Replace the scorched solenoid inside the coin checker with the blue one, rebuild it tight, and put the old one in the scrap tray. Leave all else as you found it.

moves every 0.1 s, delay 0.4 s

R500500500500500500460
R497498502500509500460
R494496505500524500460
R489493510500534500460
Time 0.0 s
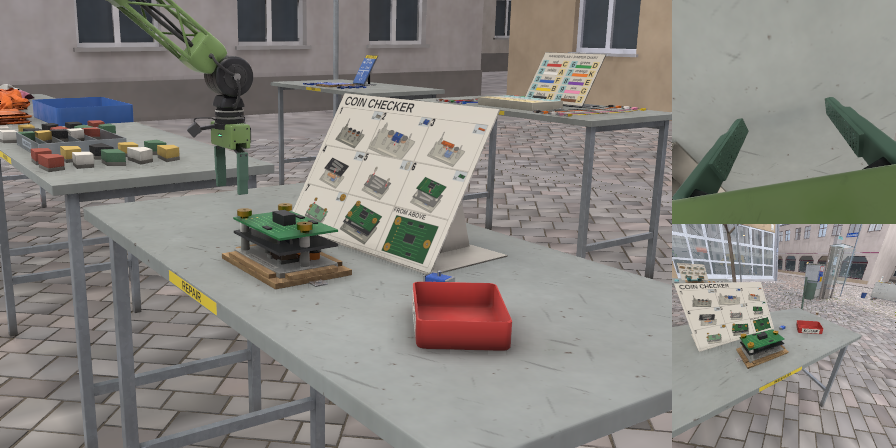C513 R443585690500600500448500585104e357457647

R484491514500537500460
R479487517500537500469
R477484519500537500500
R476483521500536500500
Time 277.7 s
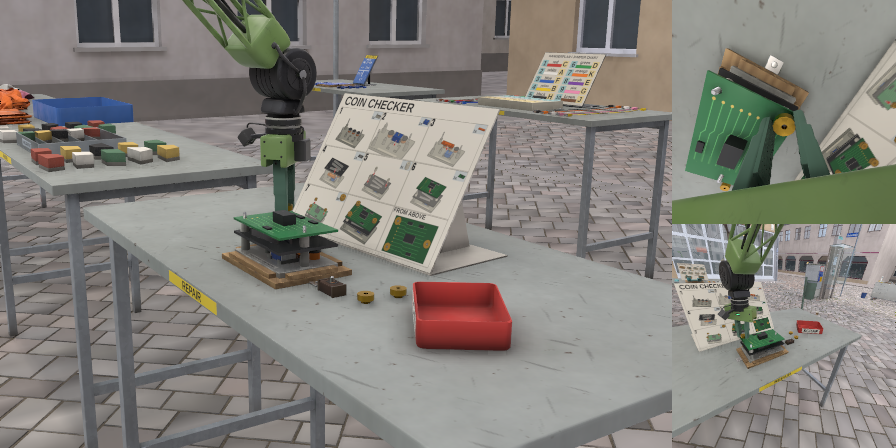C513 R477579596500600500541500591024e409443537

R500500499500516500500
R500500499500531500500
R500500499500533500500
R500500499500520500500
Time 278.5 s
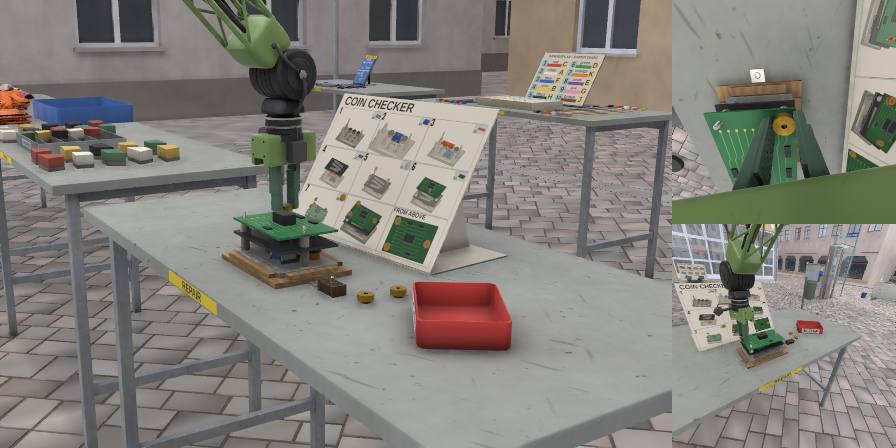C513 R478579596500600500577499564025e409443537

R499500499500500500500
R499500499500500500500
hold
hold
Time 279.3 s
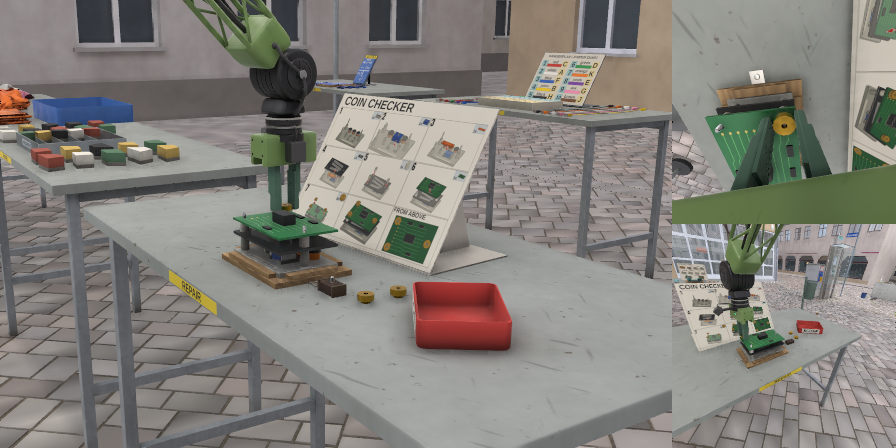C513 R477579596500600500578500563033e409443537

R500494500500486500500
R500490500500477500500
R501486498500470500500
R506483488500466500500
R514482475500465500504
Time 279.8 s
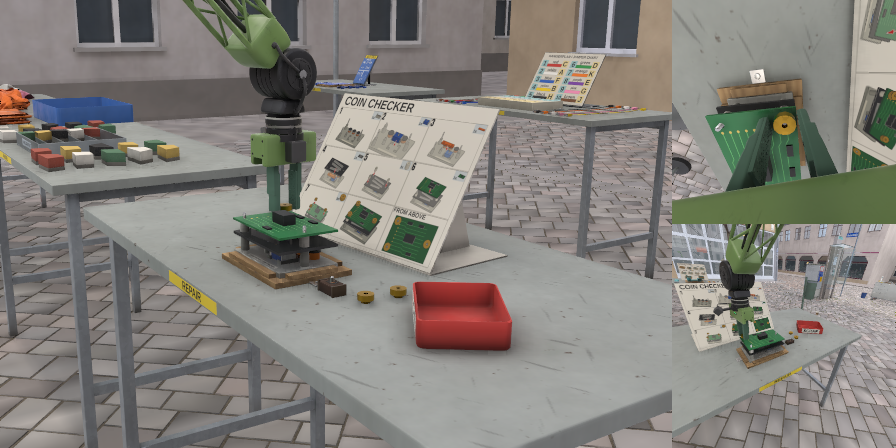C513 R477578596500600500574500567033e409443536

R521488462500466500500
R524497454500466500500
R525505451500465500500
R525508451500465500500
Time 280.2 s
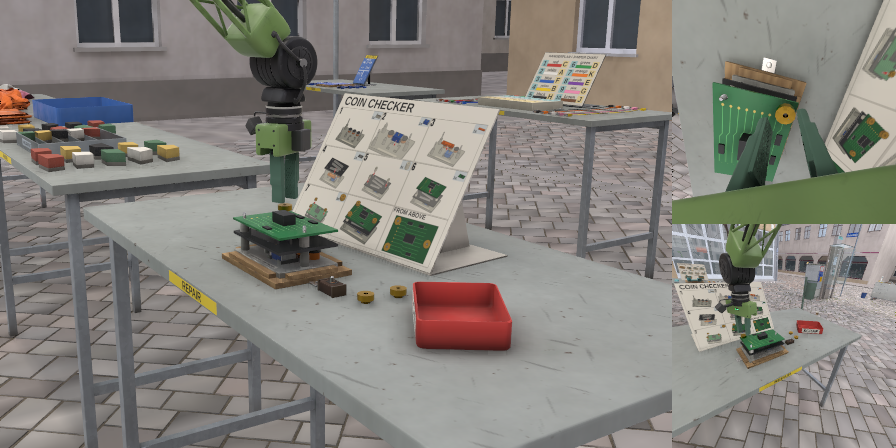C513 R479572593500600500538500593033e408439532

R525511452500465500500
R525513452499466500500
R526514453499466500500
R525516454500465500500
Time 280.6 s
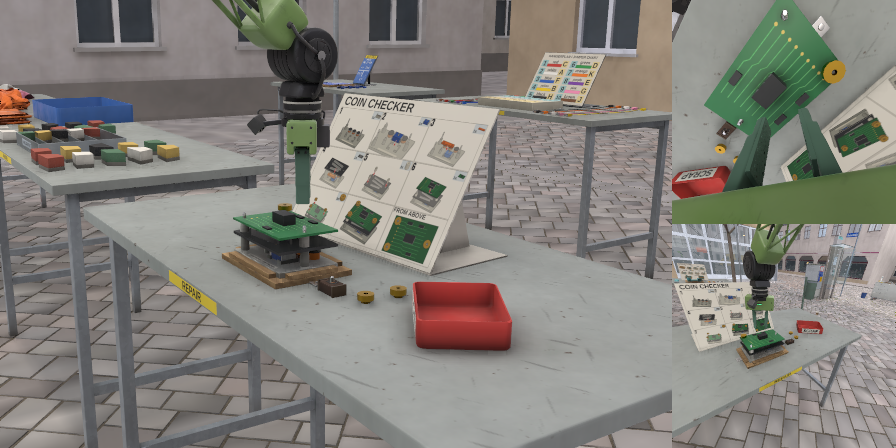C513 R489571573500600500488500599037e414437520

R524520454500465500500
R523522455500465500500
R521525460500465500500
R518525466500466499500
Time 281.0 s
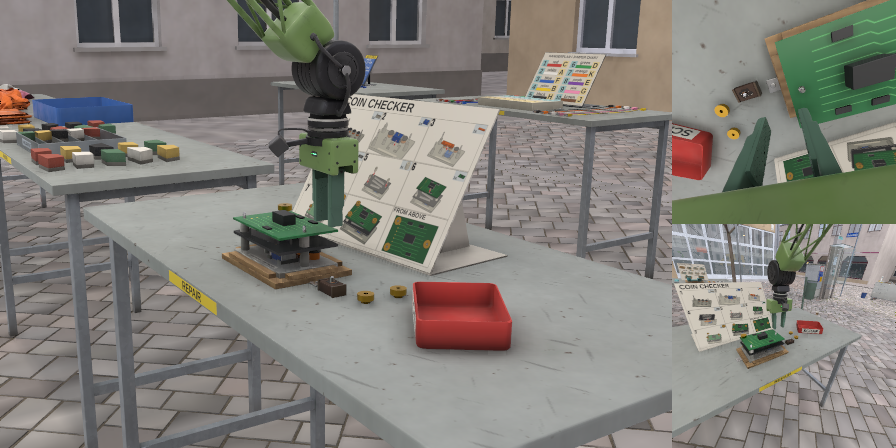C513 R499577553500600500441500581037e423439510

R512523478499472499500
R506519489499480500500
R502511496500489500500
R501504499500496500500
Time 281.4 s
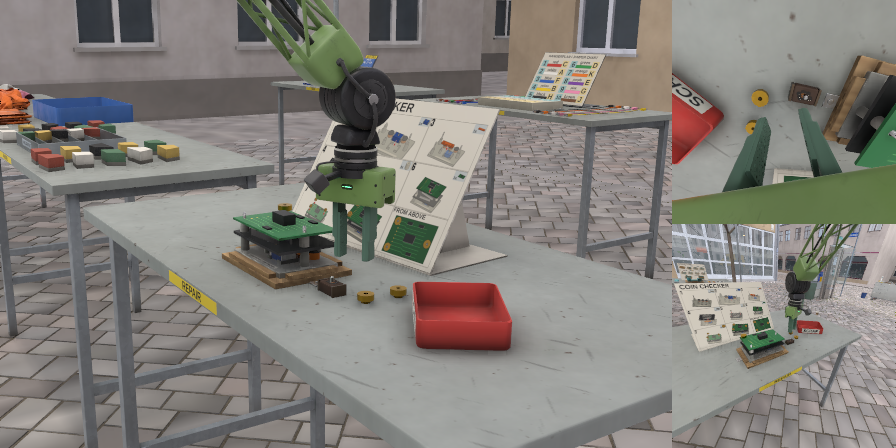C513 R508586535500600501409499541037e432444502

R500500500
hold
R500501500
R500506501
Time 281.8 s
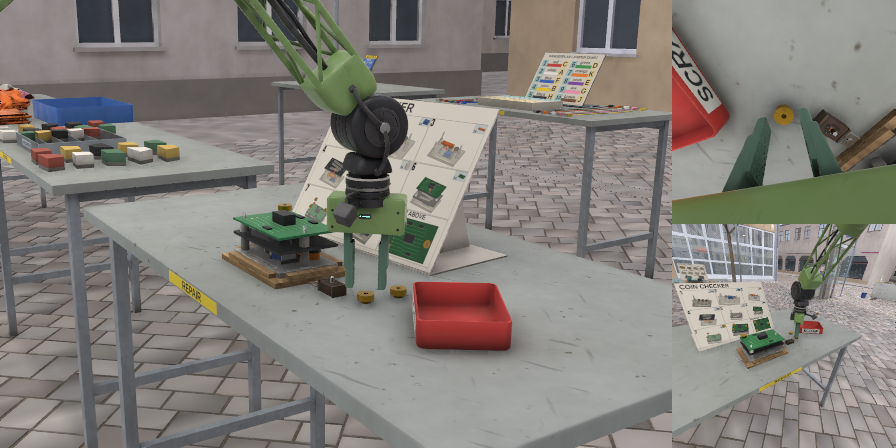C513 R511593530500600500401500517037e435447501

R500512501
R500512501
R500508501
R499504500
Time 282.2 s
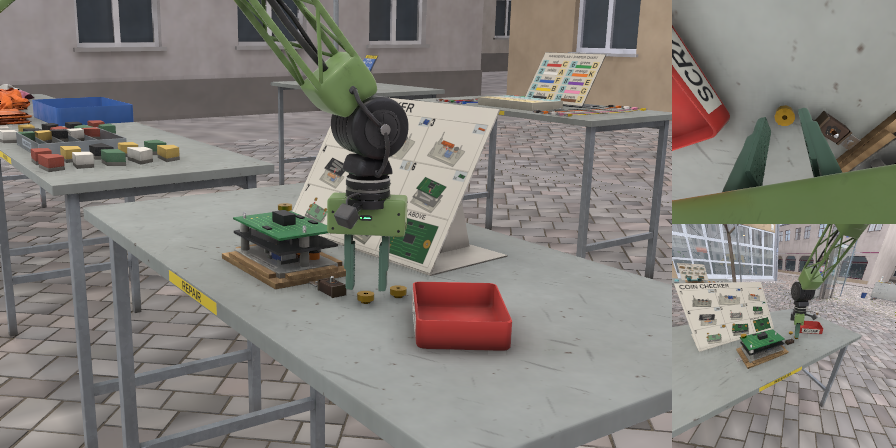C513 R511593530500600500401500517037e436448501

hold
hold
hold
R500500500500500500476
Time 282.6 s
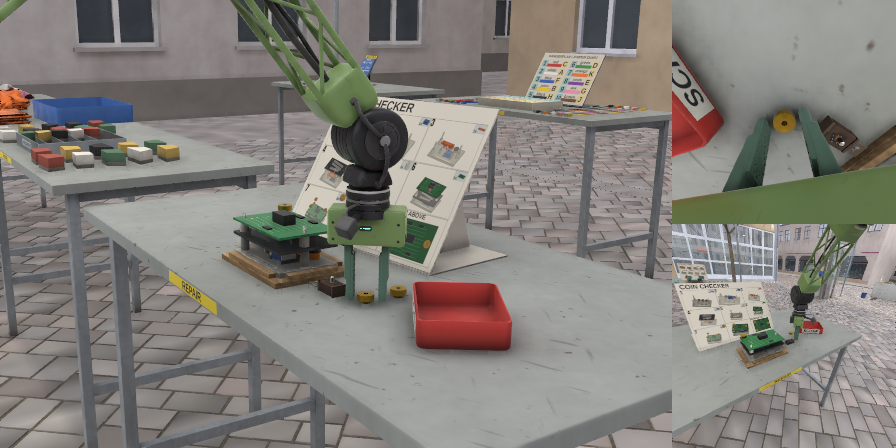C513 R511598531500600500401500517037e437450502

hold
hold
hold
hold
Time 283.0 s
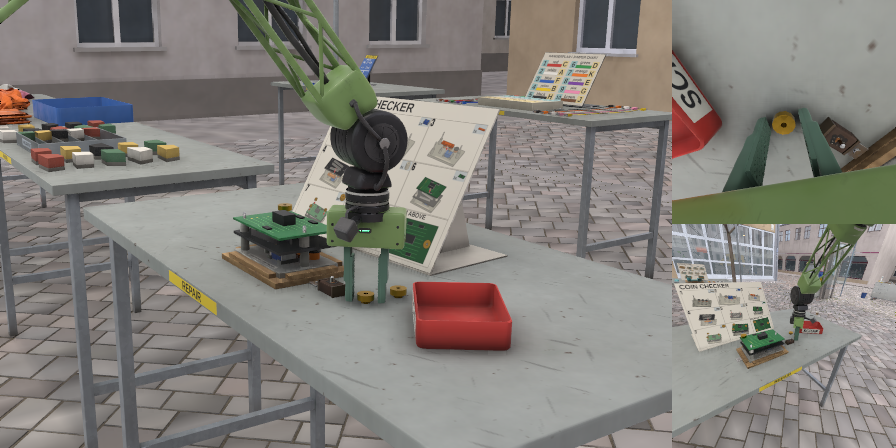C513 R511598531500600500401500517036e437450502

hold
R500500500500499500500
R500497500500493500500
R500492501500486500500
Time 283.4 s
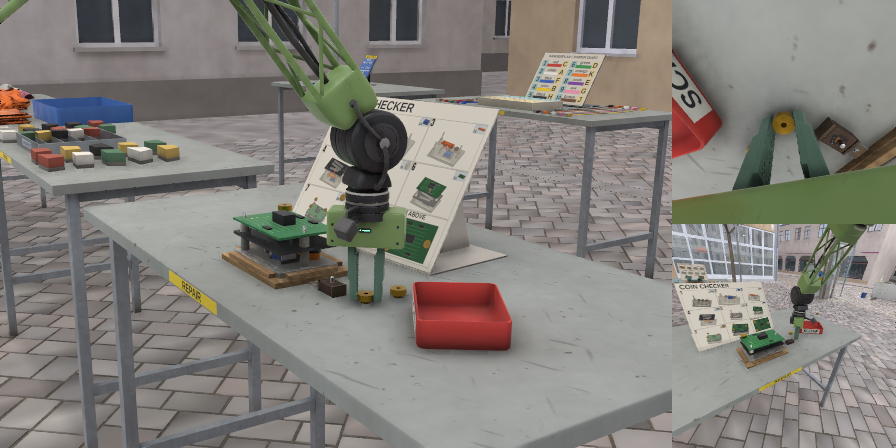C513 R511598531500600500401500517024e437450502

R495481506500477500500
R488472513500470500500
R480467521500467500500
R474470527500466500500
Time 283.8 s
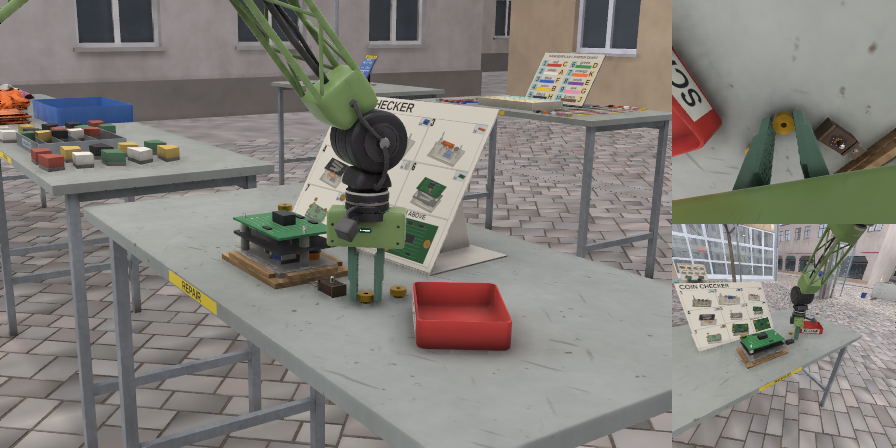C513 R511597531500600500400500510024e437449502

R471473531500465500500
R470475533500465500500
R469478534500466501500
R468480534500466501500
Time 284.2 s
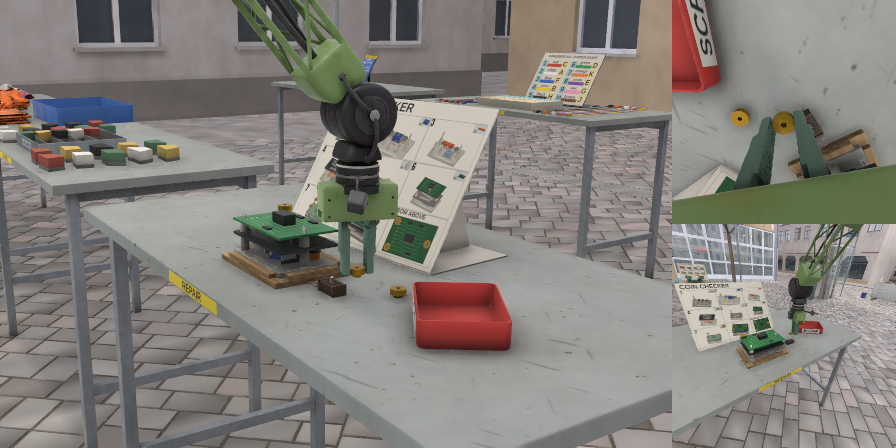C513 R505586537500600500406500467024e427441505

R467482534500466500500
R467483534500466500500
R467483535501466500500
R467486536501465501500
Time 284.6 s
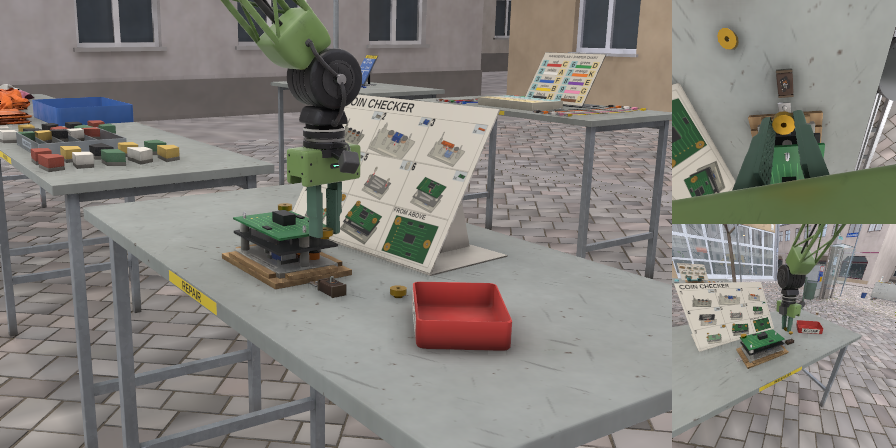C513 R492575551500600500434500425024e415434511

R466488536500465501500
R466491536500466500500
R469495533500466500500
R473500529500467500500
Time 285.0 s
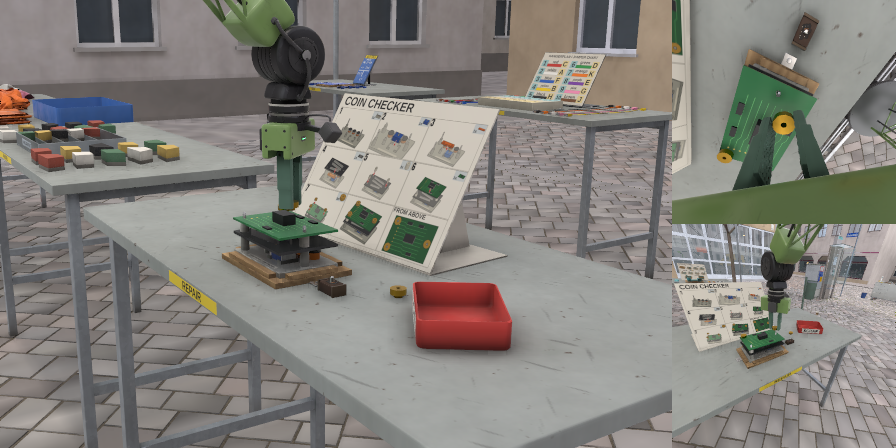C513 R478568566501600500479500402024e405429518

R481506520500472501500
R489509511500479501500
R496508505501488500500
hold
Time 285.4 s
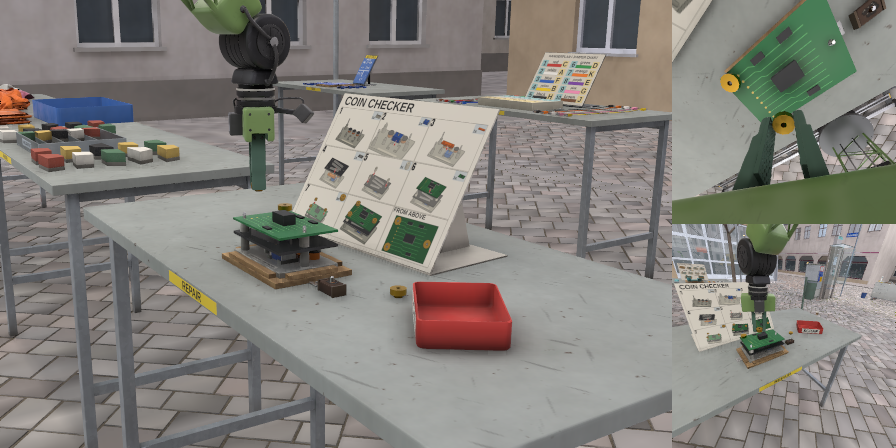C513 R465565581500600500530500405024e396427525

hold
hold
R500508500
R500516499
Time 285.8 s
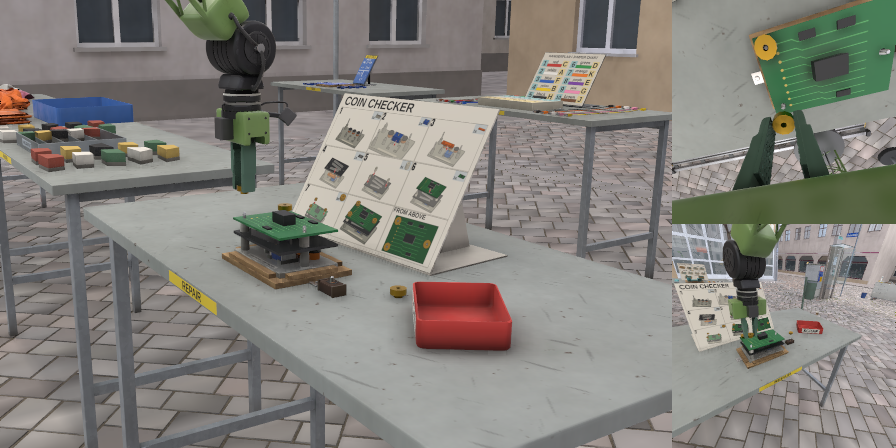C513 R460568586500600500554500416024e396428528

R500519500
R500515499
R499511500
R500509500
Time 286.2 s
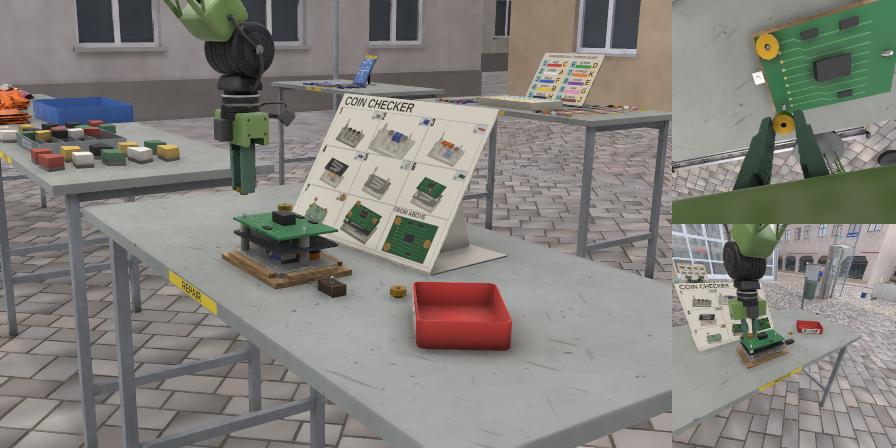C513 R460570586500600500553500415024e397430529

R500506500
R500504500
R500503500
hold
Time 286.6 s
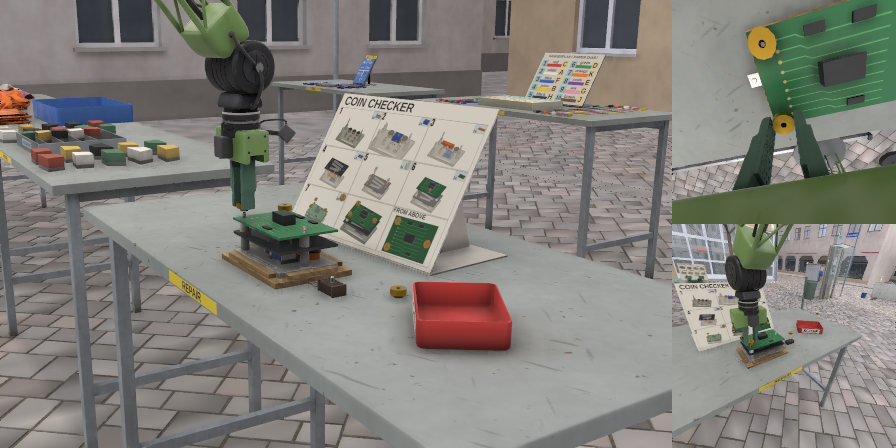C513 R460576586500600500553500415024e399432530

hold
R500501500500517500500
R500501500500534500500
R500501500500541500500
